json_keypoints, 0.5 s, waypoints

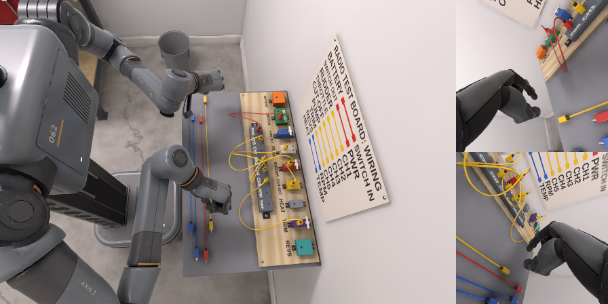R 434 -169 104, 1 -50 -87, 100 -8 6, 8, tips 17 29 124, 25 63 125, 6 44 75, -13 40 66. L 436 261 98, 0 50 -87, -97 -22 -12, 7, tips 17 -30 124, 25 -63 125, 6 -44 75, -13 -40 67. Base. Camera 418 -299 850, 7 38 -92, 100 -7 5
{"right": {"points": [432.1, -109.5, 208.1, 420.0, -167.9, 103.1, 447.5, -170.0, 104.7], "thumb": [16.5, 29.3, 123.7], "index": [25.0, 63.2, 125.0], "middle": [5.6, 43.6, 74.6], "ring": [-13.1, 40.3, 66.3]}, "left": {"points": [436.7, 201.2, 202.3, 423.2, 258.2, 96.7, 449.1, 264.2, 100.0], "thumb": [16.9, -29.9, 123.9], "index": [24.9, -62.6, 124.5], "middle": [5.6, -43.8, 75.2], "ring": [-13.1, -40.2, 67.3]}, "base": [0.0, 0.0, 0.000]}

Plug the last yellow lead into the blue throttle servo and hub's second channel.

{"right": {"points": [404.6, -104.5, 127.3, 396.9, -194.4, 47.0, 424.1, -197.0, 52.2], "thumb": [16.6, 29.1, 123.7], "index": [24.6, 63.4, 125.0], "middle": [5.6, 43.6, 74.7], "ring": [-13.2, 40.2, 65.7]}, "left": {"points": [409.7, 170.9, 127.4, 395.0, 261.5, 49.0, 420.8, 265.6, 53.2], "thumb": [17.0, -30.0, 123.9], "index": [24.8, -62.7, 124.5], "middle": [5.6, -44.0, 74.9], "ring": [-13.1, -40.2, 67.5]}}
